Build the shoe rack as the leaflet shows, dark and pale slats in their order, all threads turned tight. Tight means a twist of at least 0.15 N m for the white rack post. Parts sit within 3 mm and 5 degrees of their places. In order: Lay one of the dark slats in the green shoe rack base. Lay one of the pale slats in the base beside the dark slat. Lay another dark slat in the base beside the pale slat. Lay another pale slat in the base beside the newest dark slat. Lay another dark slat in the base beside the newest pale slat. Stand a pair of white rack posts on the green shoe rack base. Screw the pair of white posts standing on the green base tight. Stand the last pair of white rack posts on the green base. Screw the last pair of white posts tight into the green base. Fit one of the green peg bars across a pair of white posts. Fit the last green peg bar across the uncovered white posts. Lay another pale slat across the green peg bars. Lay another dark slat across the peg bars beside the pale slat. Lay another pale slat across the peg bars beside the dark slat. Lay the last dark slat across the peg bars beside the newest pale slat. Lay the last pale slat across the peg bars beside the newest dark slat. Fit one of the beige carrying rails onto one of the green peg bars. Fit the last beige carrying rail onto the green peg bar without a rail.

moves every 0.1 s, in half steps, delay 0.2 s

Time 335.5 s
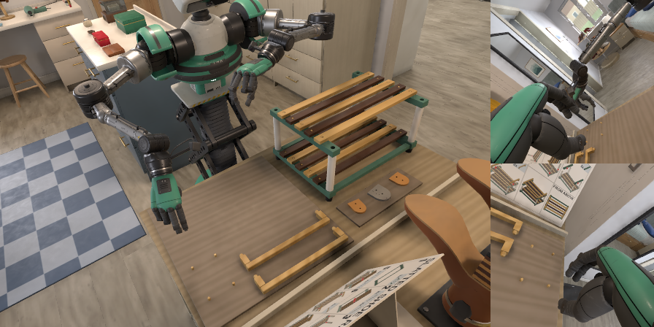C540 R435673393503600492523491403035t515522625i524572626m507572626r490540566l479540559e366619479 L479625467472585456570550552034t515478625i524429626m507429625r490460566l478461560e559613569

R420554454497508501500 L395486473487530498500e443512428
R424554456497508501500 L398486472487530498500e434514429
R432554461498506499500 L409494475488528499500e435518439
R445548468498504499500 L424500480488524499500
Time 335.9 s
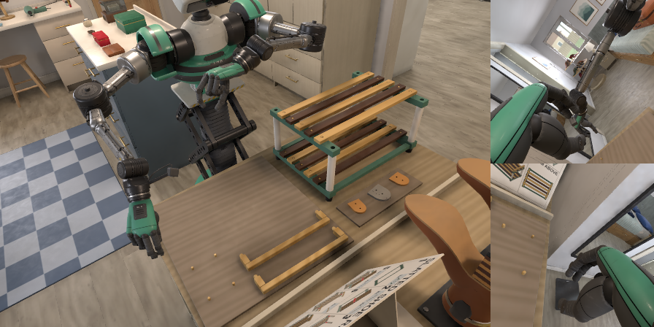C540 R417685383502600490518490402035t515522625i524572626m507572626r490540566l479540559e364622481 L456622462463582456580552529034t515478625i524429626m507429625r490460566l478461560e547616553

R465538481 L452508489493514500500
R482524491499502502500 L477508494496506499500
R495510497 L493506500
R500502500
